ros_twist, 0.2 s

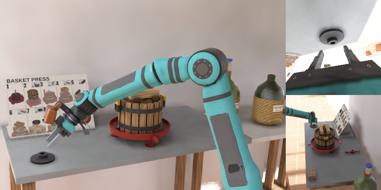R 723 494 73, 17 67 -72, -97 25 0, 64. Base. Camera -639 972 660, 80 -55 -26, -56 -83 4

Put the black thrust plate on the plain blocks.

twist: {linear: {x: 0.016, y: 0.055, z: -0.084}, angular: {x: 0.00, y: 0.00, z: 0.00}}
gripper: {position: 0.064}
cmd_vel: {linear: {x: 0.000, y: 0.000}, angular: {z: 0.00}}
